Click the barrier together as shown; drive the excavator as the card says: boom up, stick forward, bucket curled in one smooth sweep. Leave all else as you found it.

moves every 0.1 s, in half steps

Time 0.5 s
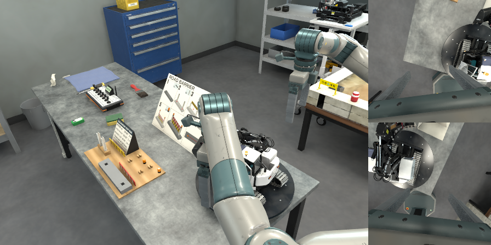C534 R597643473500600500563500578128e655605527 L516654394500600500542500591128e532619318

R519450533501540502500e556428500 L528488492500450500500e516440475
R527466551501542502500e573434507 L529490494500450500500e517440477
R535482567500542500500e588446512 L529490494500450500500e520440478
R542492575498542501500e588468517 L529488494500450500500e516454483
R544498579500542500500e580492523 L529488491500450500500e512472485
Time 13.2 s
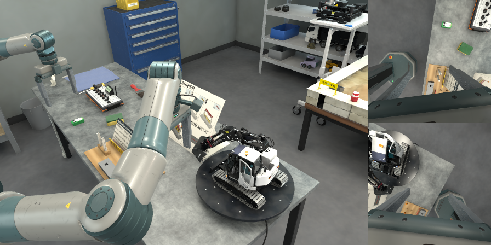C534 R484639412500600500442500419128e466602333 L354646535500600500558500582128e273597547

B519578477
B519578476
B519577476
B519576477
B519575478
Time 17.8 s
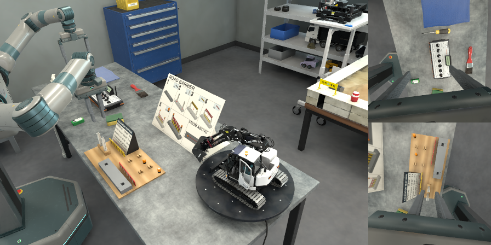C534 R397667513500600500421500439034e383608430 L335646652500600500580500561128e262597691

R498628501e512550498
R497616499
R497594499
R497560499
hold
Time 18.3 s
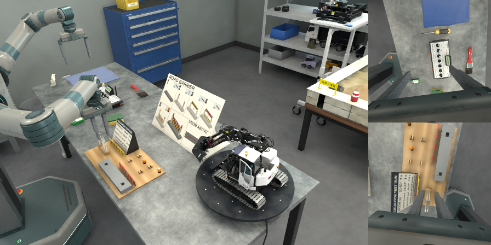C534 R397689513500600500421500439034e385617429 L335646652500600500580500561128e262597691

hold
hold
hold
R486508516
R475520529
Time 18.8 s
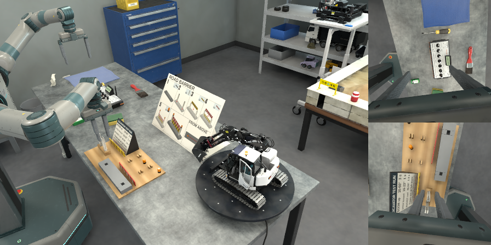C534 R396691514500600500421500439034e385617429 L335646651500600500580500561128e262597691

R469542536
R476560531
R484568517e518524526
R491562509e513522516
R496540502
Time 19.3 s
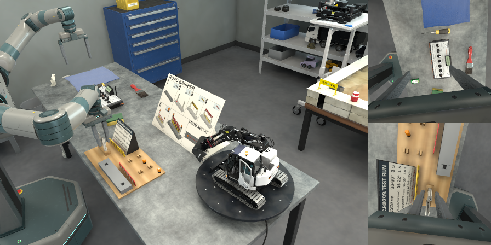C534 R392703519500600500421500439034e390621435 L335646652500600500580500561128e262597691

R497520499
hold
hold
hold
R498498501500500500466
hold
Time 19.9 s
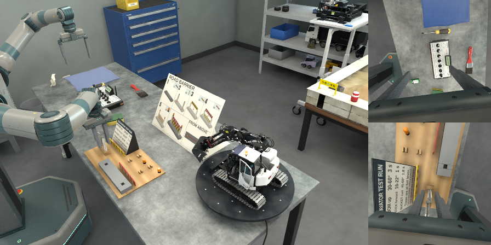C534 R392705519500600500421500439029e390622435 L335646652500600500580500561128e262597691

hold
hold
R499494498
R499478498
R499456498
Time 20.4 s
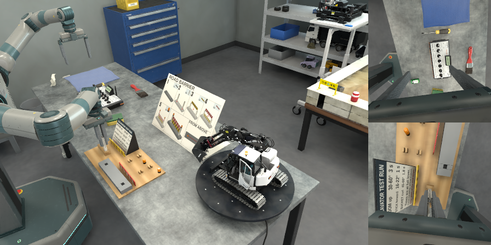C534 R392703519500600500421500439011e390622435 L335646652500600500580500561128e262597691

R500430496
R504418486
R521430458e471478459
R539456423
R554480397
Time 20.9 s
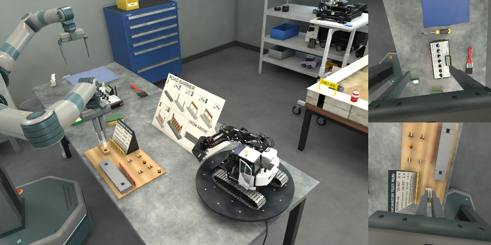C534 R396691511500600500421500439011e385617429 L335647652500600500580500561128e262597691

R560492387
R561496384
R561498384
R561498384
R561498384e448520444
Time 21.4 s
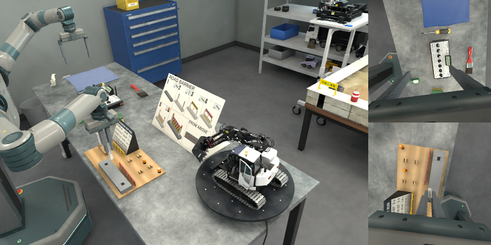C534 R410690487499600501421500439011e373625412 L335646652500600500580500561128e262597691

R561498384
R561500384
R558506388
R556516396
R540532425
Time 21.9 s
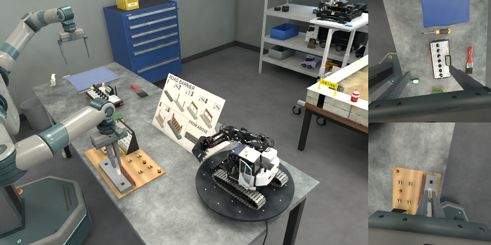C534 R422692464499600501421500439011e364629403 L335646651500600500580500561128e262597691

R521544455
R507538483
hold
hold
hold
hold
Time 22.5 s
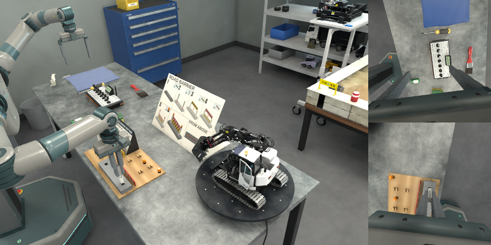C534 R424698460500600500421500439011e362631402 L335646651500600500580500561128e262597691

R498500501
R499504503
R499508503
R499512503
R498512501
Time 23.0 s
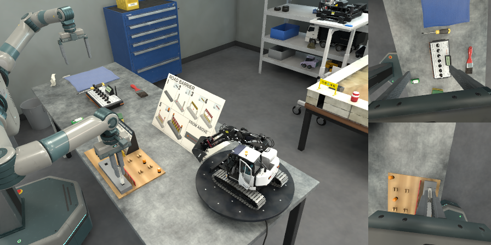C534 R424700461500600500421500439011e362631402 L335646651500600500580500561128e262597691

R498512501
R498512501
R498512501
R498514501
R498514501
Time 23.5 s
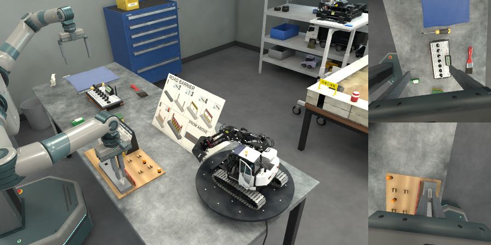C534 R424703461500600500421500439011e363632402 L335646651500600500580500561128e262597691

R497512499
R497512499
R497512499
hold
hold
hold
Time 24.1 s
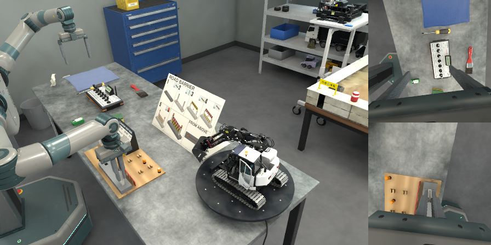C534 R424705461500600500421500439011e363632402 L335646652500600500580500561128e262597691

R500498500
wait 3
R498498501
R498498501500500500500
hold
hold
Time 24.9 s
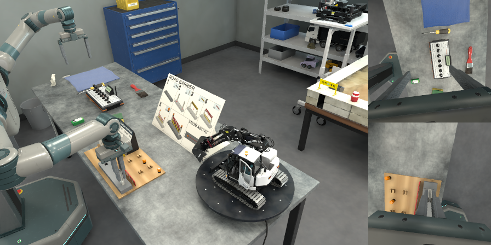C534 R424705461499600500421499439011e363632402 L335646651500600500580500561128e262597691

R497498499500500500523
hold
hold
hold
R498496501
R498480501501500497500
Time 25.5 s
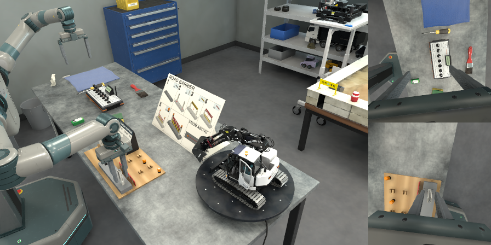C534 R424705460499600500421499439034e363632402 L335646651500600500580500561128e262597691

R498454501
R496420502
R496392505
R482396530
R462422565
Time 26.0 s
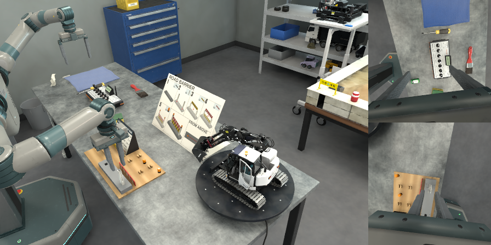C534 R423688463501600501421501439034e362630402 L335646651500600500580500561128e262597691

R443458598
R434482614e540472538
R431494618
R429496619
R428498621
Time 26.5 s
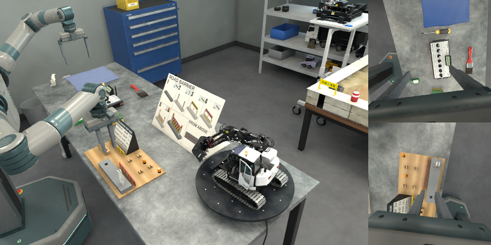C534 R410684486501600500421500439034e370625409 L335646651500600500580500561128e262597691

R428498621
R428500621e562464578
R428500621e563464585
R430500620e562462592
R429504619e561464603
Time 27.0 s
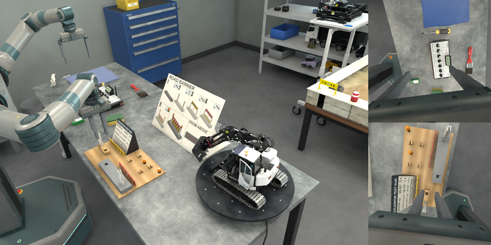C534 R396685511501600500421500439034e383618425 L335646652500600500580500561128e262597691

R443518598e551480588
R458536567
R477538534
hold
hold
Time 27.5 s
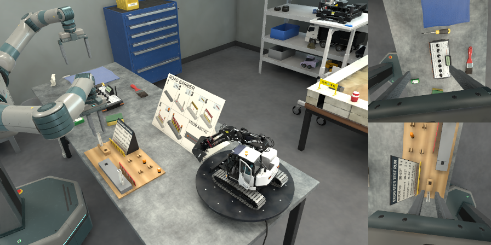C534 R389690523500600500421500439034e390616438 L335646652500600500580500561128e262597691

hold
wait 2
R499500498
R496502505
R484512517
R476526531
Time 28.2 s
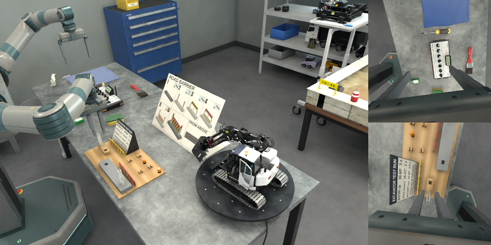C534 R389691523500600500421500439034e391616439 L335646652500600500580500561128e262597691

R473548535
R478564527
R486568516e517528527
R494558505
R498536501
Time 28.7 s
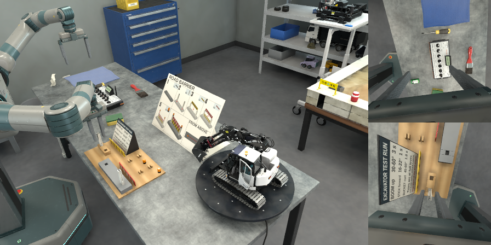C534 R385703529500600500421500439034e395621446 L335647652500600500580500561128e262597691

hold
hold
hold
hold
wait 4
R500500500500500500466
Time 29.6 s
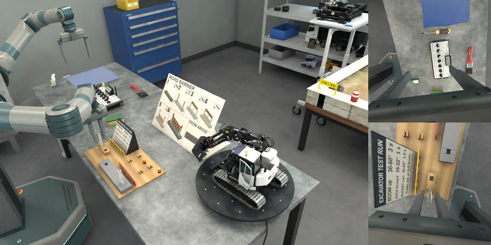C534 R385705529500600500421500439034e395622445 L335646652500600500580500561128e262597691

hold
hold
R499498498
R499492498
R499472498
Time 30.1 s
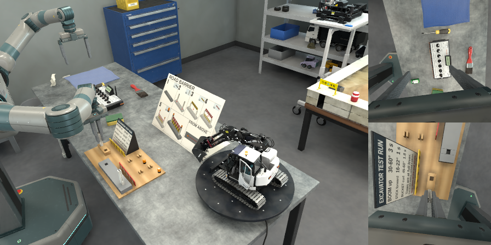C534 R385705528500600500421500439011e395622445 L335647652500600500580500561128e262597691

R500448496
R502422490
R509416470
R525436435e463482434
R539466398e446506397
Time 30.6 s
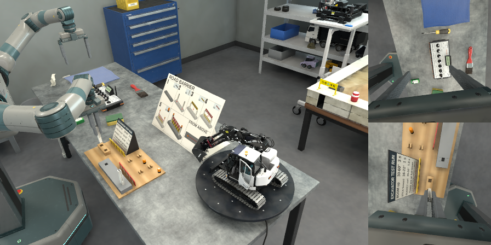C534 R388691522500600501421501439011e391617439 L335647652500600500580500561128e262597691

R547488376e434524383
R550498367e429534386
R549506370
R545516384
R532536415
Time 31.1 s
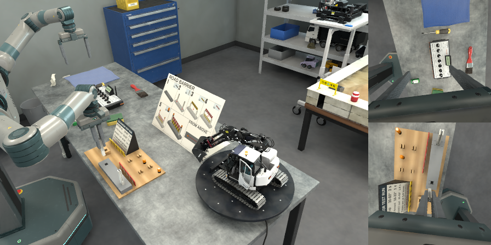C534 R398692496500600501421500439011e376624416 L335646651500600500580500561128e262597691

R518546452
R506538481
hold
hold
hold
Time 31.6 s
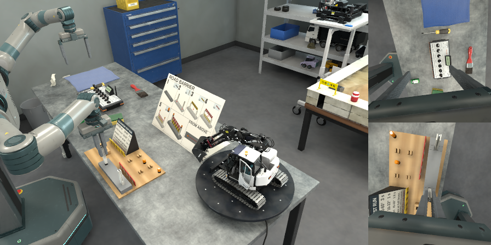C534 R399698492500600500421500439011e373627412 L335646652500600500580500561128e262597691

hold
hold
R498502501
R498506501
R498510501
R498512501
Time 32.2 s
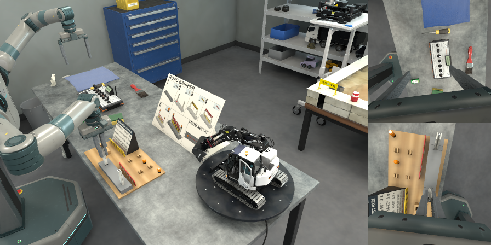C534 R399699493500600500421500439011e373628412 L335646652500600500580500561128e262597691

R498512501
R497514499
R497514499
R497514499
R498512501
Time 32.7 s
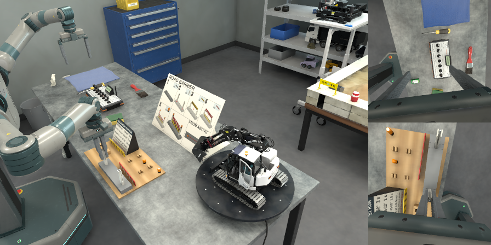C534 R399703493500600500421500439011e373629412 L335646652500600500580500561128e262597691

R498512501
R500512500
R500512500
hold
hold
R500500500
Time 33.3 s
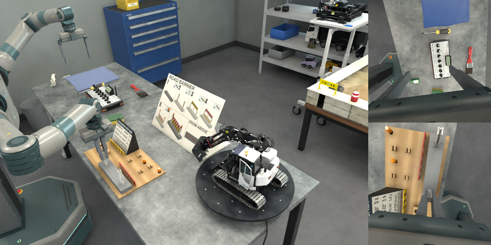C534 R399704493500600500421500439011e374629412 L335646652500600500580500561128e262597691

hold
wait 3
R497498499500500500500
hold
hold
hold
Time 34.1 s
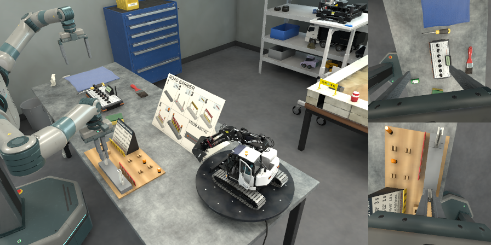C534 R399704493500600500421500439011e373629412 L335646652500600500580500561128e262597691

R498498501500500500514
R498498501500500500509
hold
hold
R499492498
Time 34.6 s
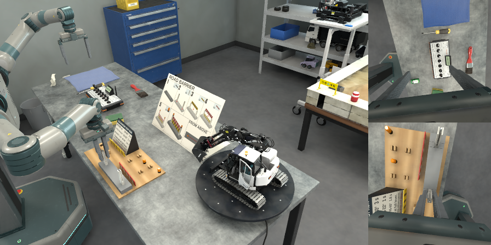C534 R399704493500600500421500439020e374629412 L335646652500600500580500561128e262597691

R499472498
R498444501
R497408504
R500394518
R508410554499498498500
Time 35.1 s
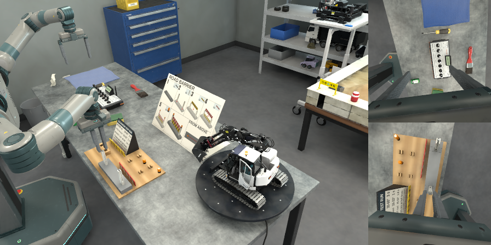C534 R400689494500600501421500439020e373626412 L335646651500600500580500561128e262597691

R514442592e564452584
R519474621e579452612
R519494630500498500500
R519514626
R515540610
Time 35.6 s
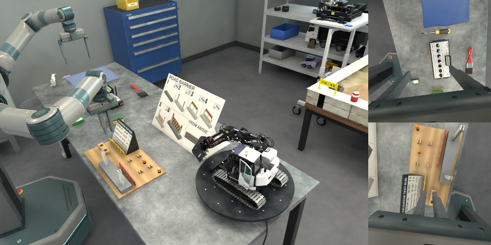C534 R404686518500600499422500438020e388618432 L335647652500600500580500561128e262597691

R509578572
R503604537e526538541
R500606509
R499586498
R498552496
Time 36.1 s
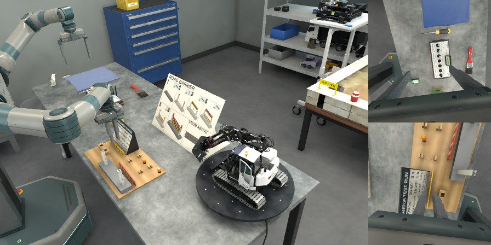C534 R405705525500600500422500438020e393624442 L335646651500600500580500561128e262597691

hold
hold
hold
R497516499500500500490
R496532497
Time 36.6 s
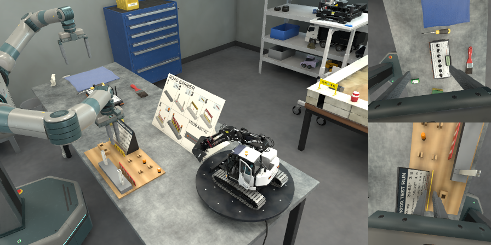C534 R405708525500600500422500438010e394626442 L335646652500600500580500561128e262597691

R496544497
R499542498
R497530499
hold
hold
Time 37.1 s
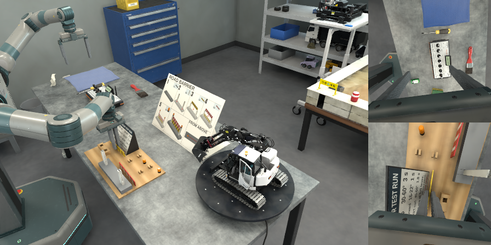C534 R405715525500600500422500438010e394629442 L335646652500600500580500561128e262597691

hold
hold
R500498500500500500490
hold
hold
hold
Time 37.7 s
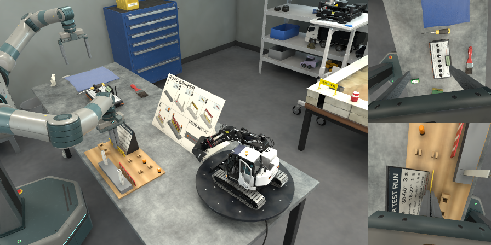C534 R405715525500600500422500438002e394629442 L335646652500600500580500561128e262597691

R497484499
R497458499
R497424499e495462494
R499394498
R499376498
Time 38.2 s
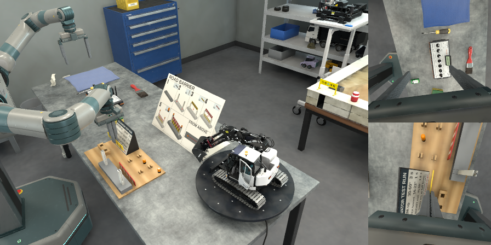C534 R405702525501600500422501438002e393625441 L335646652500600500580500561128e262597691

R498368496
R501384472
R508416435e468474447
R513454396e452496417
R515480374
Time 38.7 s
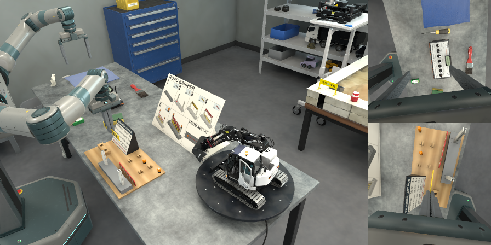C534 R406683514500600501422501438002e388617433 L335646652500600500580500561128e262597691

R516494367
R518498366498502501500
R518498366
R519498368
R515508383
